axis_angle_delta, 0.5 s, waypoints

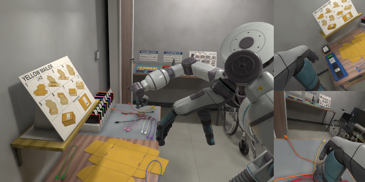R 654 -661 57, 17 -10 -98, -62 -78 -3, 6, tips 24 39 133, 27 77 135, 8 54 93. L 458 449 479, 0 0 -100, -100 0 0, 119, tips 21 14 152, 30 -130 154, 6 -130 154. Base. Camera 566 998 825, 7 -94 -35, -100 -8 2

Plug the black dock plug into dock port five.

right position: 4.5 0.6 -1.5; rotation: -0.02 -0.05 1.00 33.8; gripper: 0.6; thumb: 0.0 0.0 0.0; index: 0.0 0.0 0.0; middle: 0.0 0.0 0.0
left position: 0.0 0.0 0.0
